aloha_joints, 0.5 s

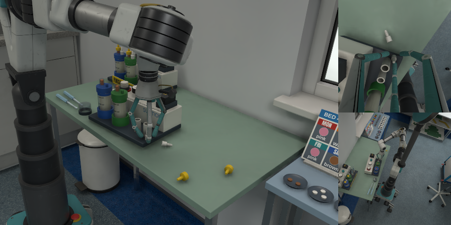R joints 88 79 -113 131 -108 72 53, 290 -287 836, -1 0 -100, -100 -4 1, 35, tips 0 -25 200, 20 12 200, -20 12 199. Torso joints 381. Base. Camera -241 -1096 1394, 55 72 -44, 80 -59 3
[1.543, 1.387, -1.967, 2.288, -1.883, 1.251, 0.917, 0.20, 0.000, -0.025, 0.200, 0.020, 0.012, 0.200, -0.020, 0.012, 0.199, 0.381, 0.000, 0.000, 0.000]

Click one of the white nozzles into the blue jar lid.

[1.556, 1.385, -1.950, 2.301, -1.862, 1.276, 0.925, 0.19, 0.000, -0.023, 0.199, 0.020, 0.012, 0.200, -0.020, 0.012, 0.199, 0.381, 0.000, 0.000, 0.000]
